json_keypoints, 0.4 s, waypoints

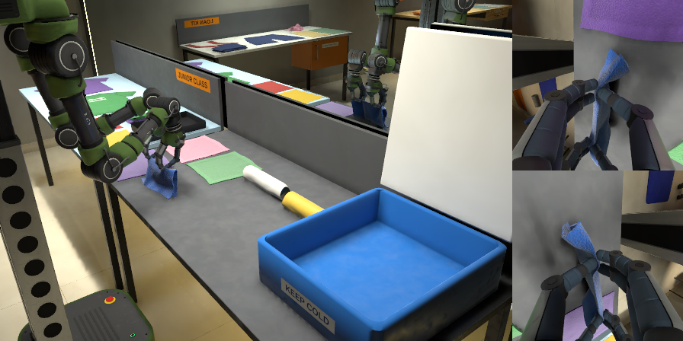R 407 -74 917, -47 0 -88, -88 0 47, 0, tips 0 -9 145, 12 6 146, -12 6 146. L 410 61 918, -47 0 -88, 88 1 -47, 0, tips 0 9 145, 12 -8 147, -12 -10 146. Base. Camera -220 -1617 1644, 51 75 -42, 81 -58 -4
{"right": {"points": [463.7, -73.4, 1023.1, 415.8, -73.9, 912.7, 398.1, -74.0, 922.1], "thumb": [0.0, -9.0, 144.5], "index": [11.5, 6.0, 145.5], "middle": [-11.5, 6.3, 146.2]}, "left": {"points": [466.6, 61.4, 1023.5, 419.0, 61.5, 912.9, 401.3, 61.3, 922.3], "thumb": [0.0, 8.6, 144.9], "index": [11.5, -7.6, 146.6], "middle": [-11.5, -9.5, 146.4]}, "base": [0.0, 0.0, 0.000]}

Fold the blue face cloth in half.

{"right": {"points": [507.6, -74.9, 979.8, 456.0, -74.9, 871.1, 438.7, -75.0, 881.1], "thumb": [0.0, 14.9, 130.8], "index": [11.5, -11.9, 136.4], "middle": [-11.5, -12.0, 136.8]}, "left": {"points": [510.9, 62.9, 980.1, 459.4, 62.8, 871.2, 442.1, 62.7, 881.2], "thumb": [0.0, -16.1, 130.3], "index": [11.5, 12.4, 136.3], "middle": [-11.5, 10.4, 136.7]}, "base": [0.0, 0.4, 0.000]}
